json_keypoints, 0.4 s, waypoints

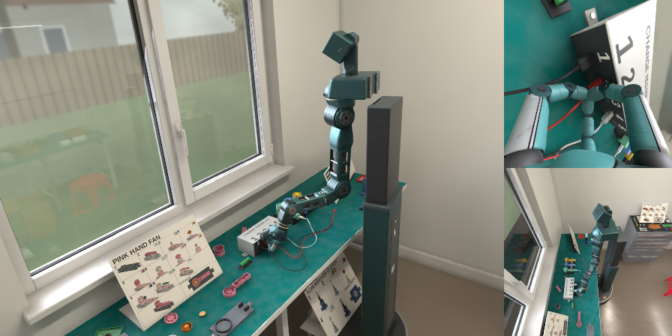R 349 238 805, 60 -16 -79, 36 -82 44, 0, tips 0 -9 137, 5 3 135, -9 5 137. Base. Camera -495 1472 1803, 55 -75 -37, -83 -55 -10
{"arm": {"points": [277.3, 256.9, 899.1, 345.4, 246.5, 800.3, 352.6, 229.8, 809.2], "thumb": [0.0, -9.1, 136.6], "index": [5.3, 3.1, 134.8], "middle": [-8.6, 5.0, 136.8]}, "base": [0.0, 0.0, 0.000]}

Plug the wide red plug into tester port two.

{"arm": {"points": [274.6, 256.5, 899.2, 342.5, 246.0, 800.3, 349.7, 229.5, 809.0], "thumb": [0.0, 5.3, 126.0], "index": [-9.3, -4.7, 122.2], "middle": [8.0, -4.4, 121.9]}, "base": [-0.1, 0.0, 0.000]}
